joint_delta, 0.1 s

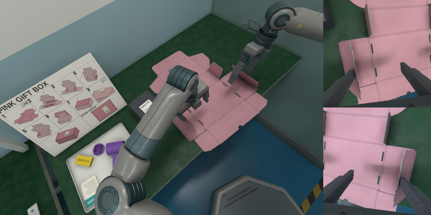R joints 80 31 -69 84 -89 94 -139, 671 -142 852, -4 25 -97, 19 -95 -26, 115. L joints 78 36 -68 101 87 -92 73, 621 127 851, 6 -25 -97, 17 -95 26, 115. Torso joints 561. Base. Camera 373 322 1441, 48 -11 -87, -42 -90 -12

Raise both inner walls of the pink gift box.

R428528545494550426452501 L415545541527499622458501 T497 B500500500
